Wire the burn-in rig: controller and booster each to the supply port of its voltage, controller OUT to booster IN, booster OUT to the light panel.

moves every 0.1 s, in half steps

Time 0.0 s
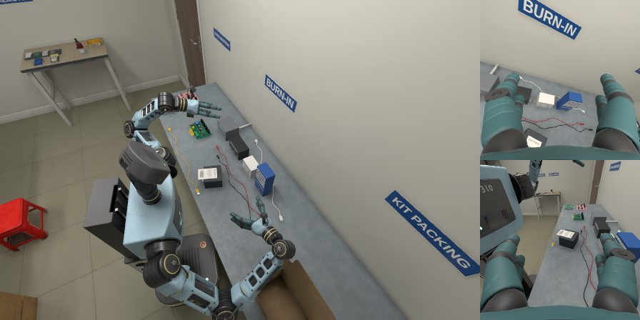C550 R510704355442521579581505559112t519434631i519566631m481566631r481434631e490732272 L470661463588539526542457420112t519566631i519434631m481434631r481566631e366692460

R498500498 L498498498
hold
hold
hold
R498498498
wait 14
R498498498
R500492502500504506500
R504480506501510518500e499494488
R511466512501520532500e497490476
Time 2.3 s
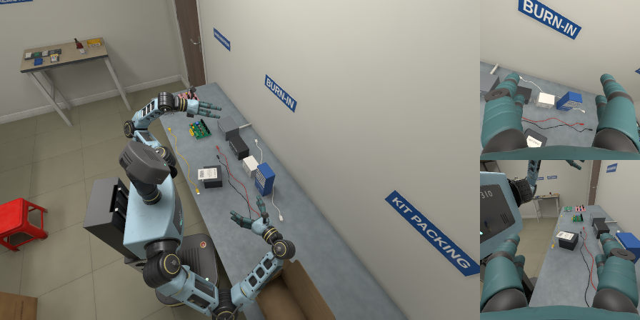C550 R510702356443518580582509556112t519434631i519566631m481566631r481434631e490732272 L470661463588539526542457420112t519566631i519434631m481434631r481566631e366692460

R519452515502528548500e494486464
R529438517505536566500e492482456
R545426516506542586500e488476449
R563422511507546606500e483472441
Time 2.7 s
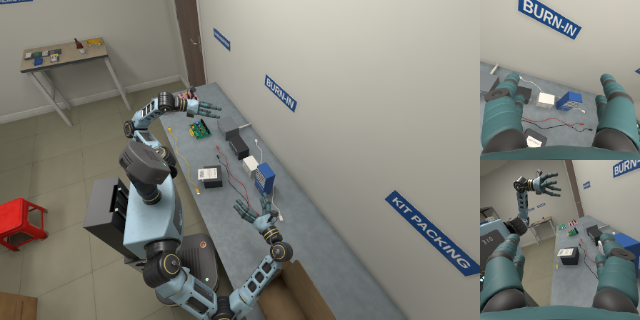C550 R516692359457498590583539540112t519434631i519566631m481566631r481434631e489729266 L470661463588539526542457420112t519566631i519434631m481434631r481566631e366692460

R586424502510550624500e479466433
R612436487513554642500e475462429
R635456470519558655500e470456425
R658488447526562667500e464452424
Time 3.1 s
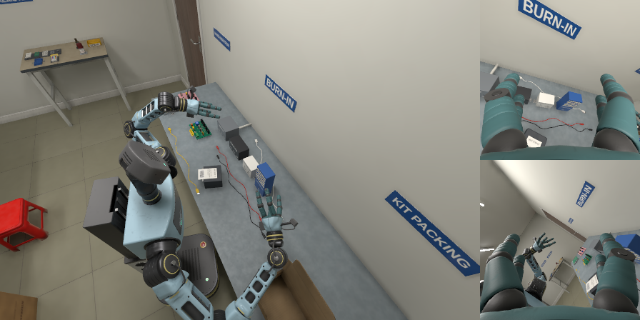C550 R534681358497473596541587526112t519434631i519566631m481566631r481434631e486723255 L470661463589539526542457420112t519566631i519434631m481434631r481566631e366692460

R670526420532568673500
R673568392538576674500
R662608360546584670500
R638642331550594662500e451440438
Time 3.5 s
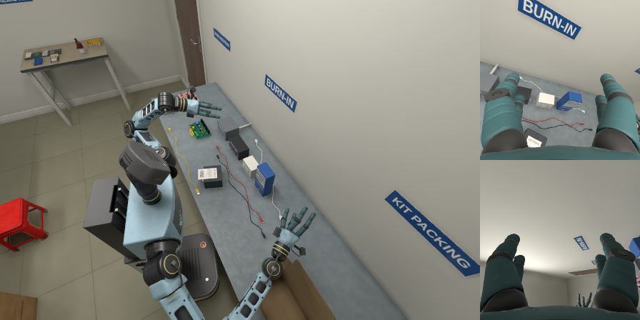C550 R563691341559481579467583544112t519434631i519566631m481566631r481434631e479714244 L470661463589539526542457420112t519566631i519434631m481434631r481566631e366692460

R603666309551600650500e451436444
R561676295548606634500e454436452
R520674291543608616500e454442458
R502502496502500500500
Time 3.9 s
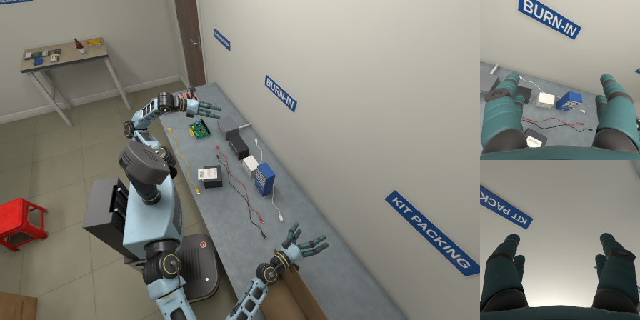C550 R571702328579499561453563562112t519434631i519566631m481566631r481434631e475709239 L470661463588539526542457420112t519566631i519434631m481434631r481566631e366692460

hold
hold
hold
hold
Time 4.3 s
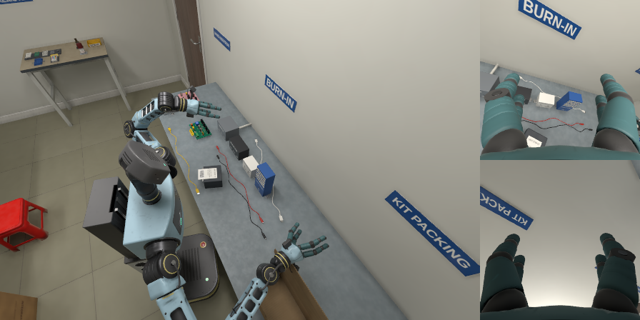C550 R571703328579499561453563562112t519434631i519566631m481566631r481434631e475709239 L470661463588539526542457420112t519566631i519434631m481434631r481566631e366692460

R500492506
R499484516
R495470532
R490462545
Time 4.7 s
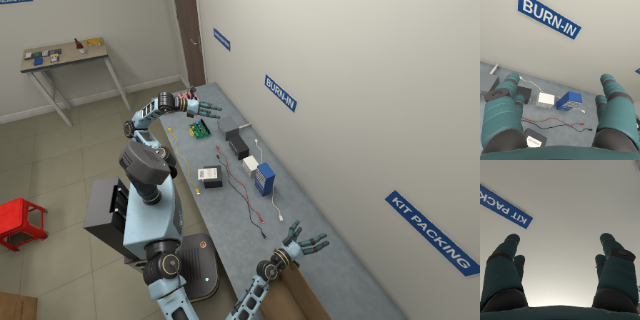C550 R571700331579498561453562563112t519434631i519566631m481566631r481434631e477709240 L470661463588539526542457420112t519566631i519434631m481434631r481566631e366692460

R481452557
R473448563
R463446566
R457450562
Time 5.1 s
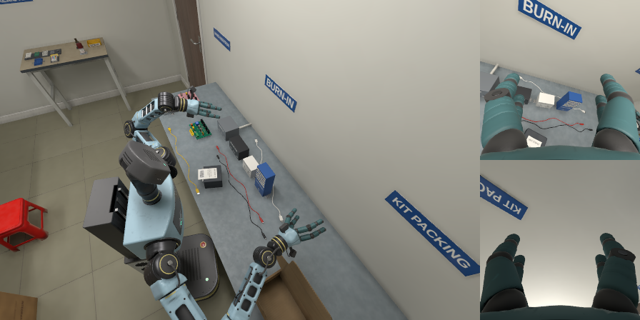C550 R567692341579498561453562562112t519434631i519566631m481566631r481434631e482708244 L470661463588539526542457420112t519566631i519434631m481434631r481566631e366692460

R456456554
R460466542
R473480527
hold
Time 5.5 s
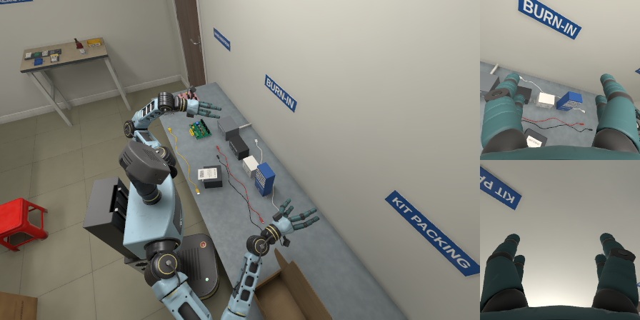C550 R562687348579498561453563562112t519434631i519566631m481566631r481434631e486708247 L470661463588539526542457420112t519566631i519434631m481434631r481566631e366692460

R492496504
hold
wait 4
R498498496
hold
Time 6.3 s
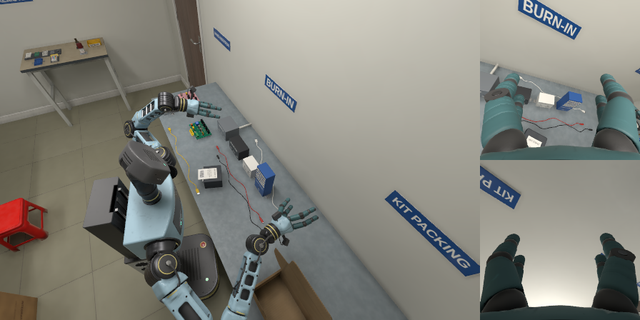C550 R562687348579498561453563562112t519434631i519566631m481566631r481434631e486708248 L470661463588539526542457420112t519566631i519434631m481434631r481566631e366692460

hold
hold
hold
R498478498500504504500t500512500i500488500m500488500r500512500
R496456492500508510500
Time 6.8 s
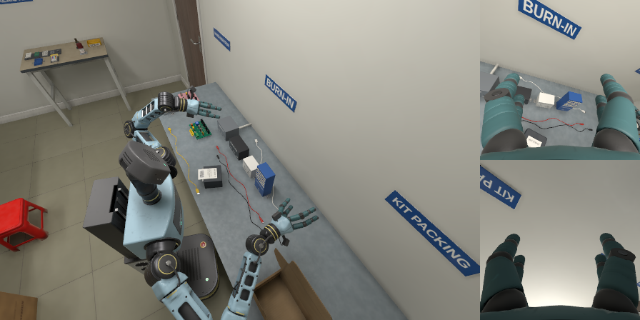C550 R562686348579499561453562563111t519436631i519564631m481564631r481436631e487707247 L470661463588539526542457420112t519566631i519434631m481434631r481566631e366692460

R486430465501520522500t500511500i500489500m500489500r500511500
R477422431500534534500t500510499i500490499m500490499r500510499
R467438393502548542500t500511498i500489499m500489499r500511499
R460462370506556548500t500511494i500489496m500489496r500511496
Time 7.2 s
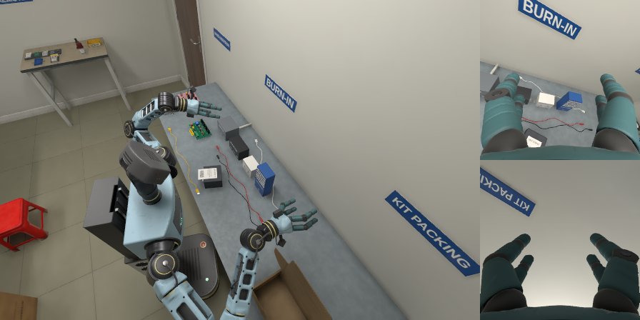C550 R559676339587511548454555570081t519452631i519549631m481549631r481451631e487699246 L470661463588539526542457420112t519566631i519434631m481434631r481566631e366692460

R457486354514560549500t500514486i500488489m500488489r500512489
R459500348520562549500t500516483i500483482m500483482r500517482
R459508346524560549500t500513486i500485484m500485484r500515484
R457514346526560547500t500510490i500489487m500489487r500511487
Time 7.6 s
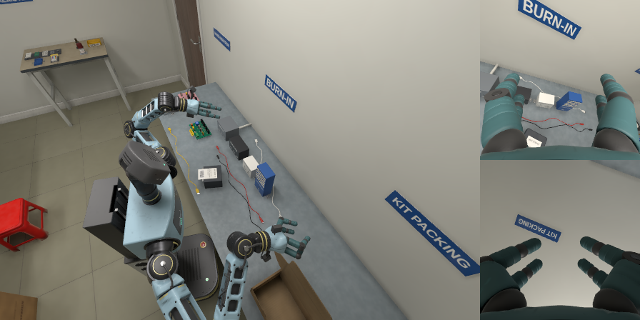C550 R553675315592532521467536587045t519470614i519532617m481532617r481468617e481693240 L470661463589539526542457420112t519566631i519434631m481434631r481566631e366692460

R457518346526560545500t500508495i500492492m500492492r500508492
R459522348524558541500t500502499i500496498m500496498r500504498
R463528360520552533500t500505497i500490496m500490496r500510496
R470534377515542523500t500503499i500497499m500497499r500503499
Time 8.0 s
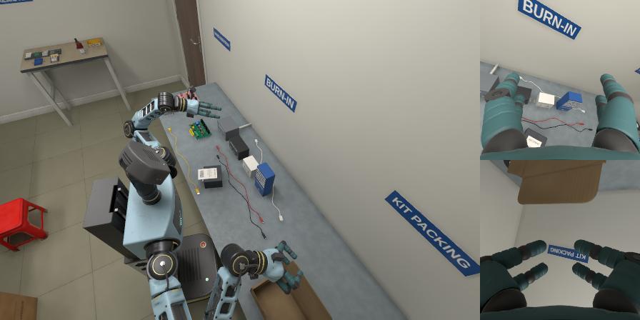C550 R547679291586551499490518598031t519477610i519524610m481524610r481476610e469689233 L470661463589539526542457420112t519566631i519434631m481434631r481566631e366692460

R478538413509530516500i500498499m500498499r500502499
R485536447504518510500i500500499m500500499r500500499
R493526476502510506500i500499500m500499500r500501500
Ri500499500m500499500r500501500
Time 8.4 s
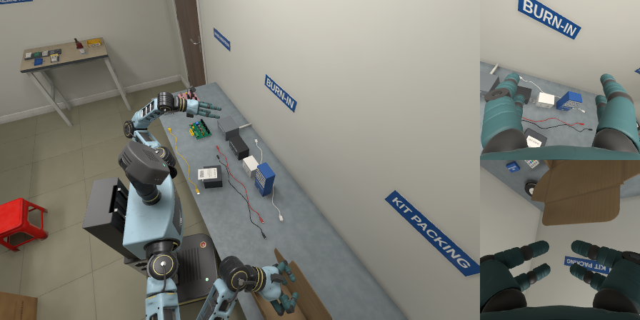C550 R544685280582557491502514599025t519479609i519521609m481521609r481479609e459687229 L470661463589539526542457420112t519566631i519434631m481434631r481566631e366692460

hold
hold
hold
hold
L500500498
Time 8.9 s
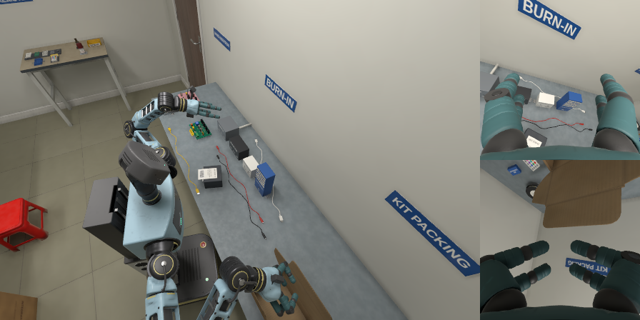C550 R544685279581557490503514599025t519480609i519520609m481520609r481480609e459687229 L470661463588539526542457420112t519566631i519434631m481434631r481566631e366692460

L506500494498504500500
L519502485492510498500
L537506470486520499500
L554510455478528499500
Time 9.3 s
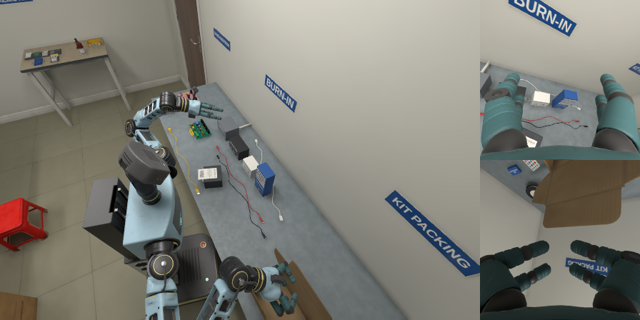C550 R544685279581557490503514599025t519480609i519520609m481520609r481480609e459687229 L474662460590539518537453419112t519566631i519434631m481434631r481566631e368691461

L571512439472538499500
L584514420464546500500
L593518400454552502500e585488554
L601520381446556505500e601492557
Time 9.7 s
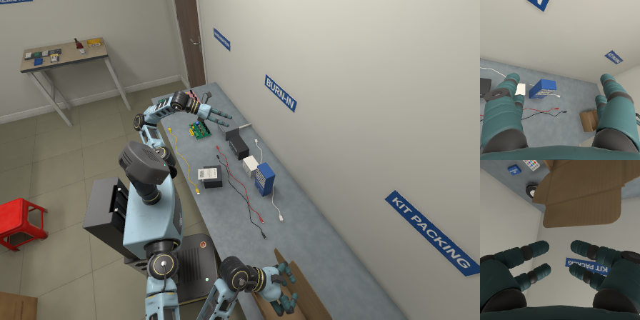C550 R544685280581557490503514599025t519480609i519520609m481520609r481480609e459687229 L487664446591541487518437424112t519566631i519434631m481434631r481566631e377689468

L604524361436560509500
L605528345431560515500
L604534329423560524500
L600540317417556532500
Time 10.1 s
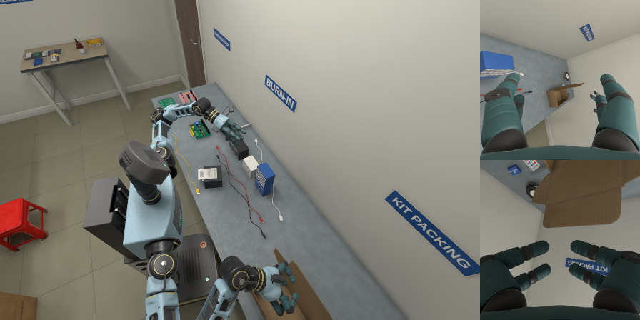C550 R544685280581557490503514599025t519480609i519520609m481520609r481480609e459687229 L504669421575535445504414450112t519566631i519434631m481434631r481566631e398687477

Re502500500 L595550305414552542500e675500512
L591564296414546552500e682506494
L582582286419538564500e685506473
L574604276425530574500e690512449
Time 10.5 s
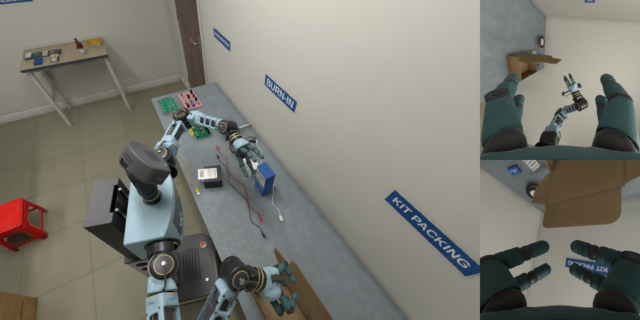C550 R544686280581558490503514599025t519480609i519520609m481520609r481480609e459687229 L518679388549520415524403491112t519566631i519434631m481434631r481566631e427687477

L561624269432518585500e687518425
L553634269429500603500e678522408
L559618303422470626500
L572582378413434644500e602484419
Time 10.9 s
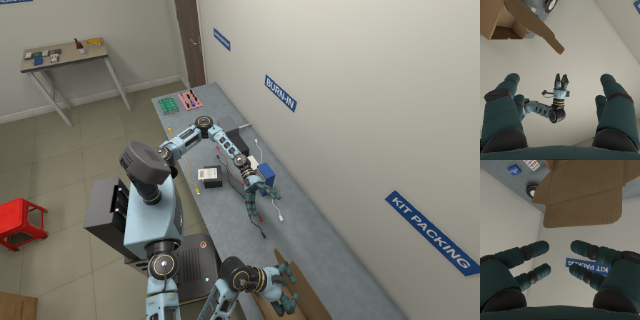C550 R544686279581558490503514599025t519480609i519520609m481520609r481480609e459686229 L528697352541508409572436527112t519566631i519434631m481434631r481566631e455690465

L583554476411404652500e556456447
L581546566413380652500e517436477
L560556629419366644500e494430496
L526574665426356634500e484426501
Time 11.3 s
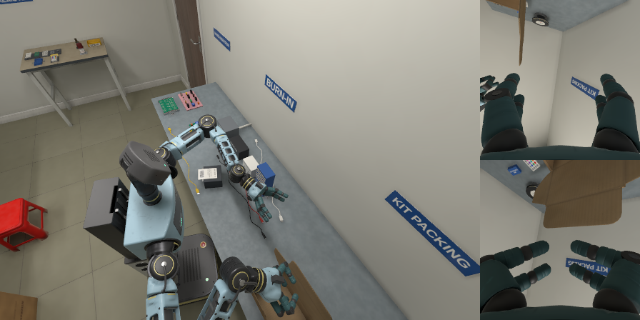C550 R544686279581558490503514599025t519480609i519520609m481520609r481480609e459687229 L542705361579523443553524582112t519566631i519434631m481434631r481566631e461683459

L486590675438352621500e486430497
L452594666453354608500e493436486
L425588642470362595500e509442470
L413576606488374587500e528450451
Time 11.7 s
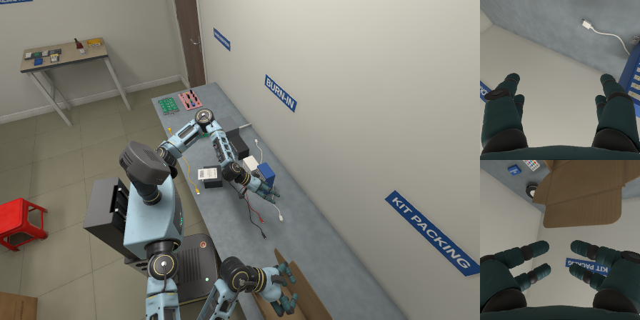C550 R544686279581557490503514599025t519480609i519520609m481520609r481480609e459687229 L536721387577564496462552576112t519566631i519434631m481434631r481566631e459673458

L411556560502392578500e547458428
L417536516511410570500e560468409
L423520480515430559500e561478399
L430508457514448551500
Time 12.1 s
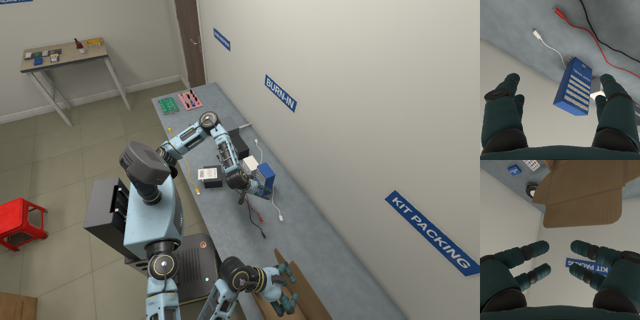C550 R544686279581558490503514599025t519480609i519520609m481520609r481480609e459687229 L523728391542586529416525548112t519566631i519434631m481434631r481566631e467668446

R496498500 L436502451514462543500
L444498453512472537500
L452496460509478530500
L462494468505484522500
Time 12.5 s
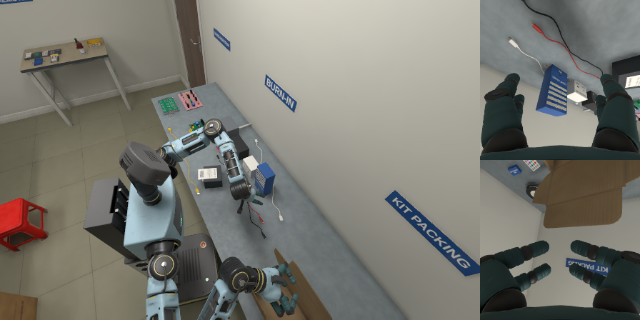C550 R544686279581558490503514599025t519480609i519520609m481520609r481480609e459687229 L514728384519590540406505534112t519566631i519434631m481434631r481566631e474667433

L475496479503490514500
L485498489
hold
hold
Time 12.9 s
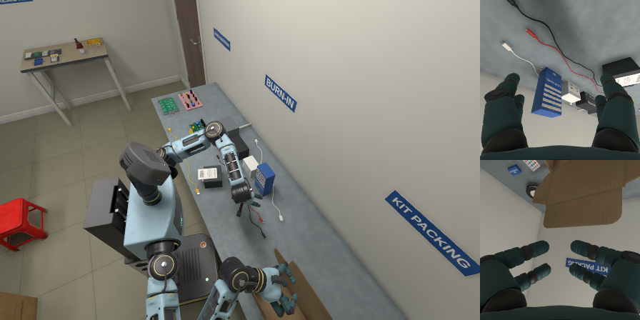C550 R544686279581558490502514599025t519480609i519520609m481520609r481480609e459687229 L511728381514590541405500531112t519566631i519434631m481434631r481566631e475668429

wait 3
L496498502
L494498504
hold
hold
L498498502
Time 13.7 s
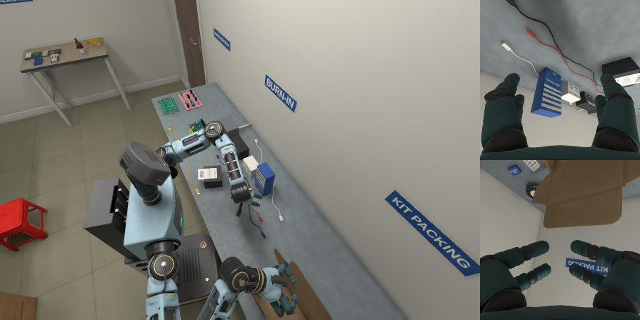C550 R544686279581558490502514599025t519480609i519520609m481520609r481480609e459687229 L511727382514590541405500531112t519566631i519434631m481434631r481566631e475667430

hold
hold
L491506518t500495500i500505500m500505500r500495500
L482516539t500488500i500512500m500512500r500488500
L469530572490496496500t500488500i500512500m500512500r500488500
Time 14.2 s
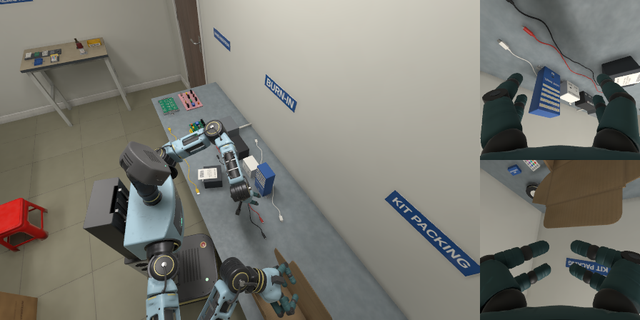C550 R544686279581558490502514599025t519480609i519520609m481520609r481480609e459687229 L510729385514590541405500531101t519558631i519441632m481441632r481559632e474668432

L459540600476490493500t500489500i500511500m500511500r500489500e444518623
L453546616461484490500t500489500i500511500m500511500r500489500
L450548620451478486500t500489496i500511498m500511498r500489498
L450550622449472482500t500489491i500511494m500511494r500489494
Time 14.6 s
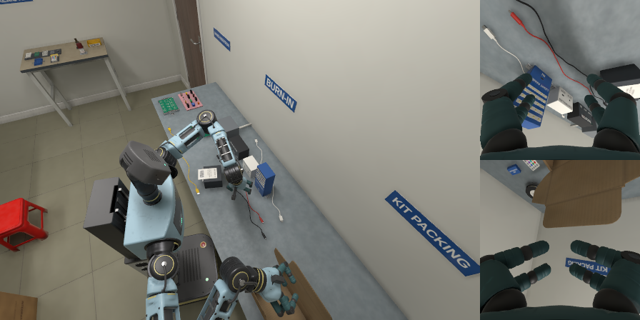C550 R544686279581557490502514599025t519480609i519520609m481520609r481480609e458686229 L504736402517596523403512522074t519544630i519454631m481454631r481546631e463672454

L448550625453466482500t500485484i500512487m500512487r500488487
L452548620463462484500t500485484i500516483m500516483r500484483
L457544610475464489500t500488487i500514485m500514485r500486485
L466534586486470495500t500491492i500511489m500511489r500489489
